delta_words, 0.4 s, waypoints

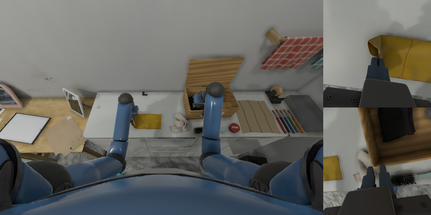R 213 638 417, -11 96 27, 99 11 3, 13. L -199 766 406, -3 100 8, 100 3 -4, 3. Base. Head 0 58. Camera 832, 0 85 53, 100 0 0

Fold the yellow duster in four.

R right 0 L right 34 up 21 near 2 tipaway 2 tipleft 5 close 3 B500500500
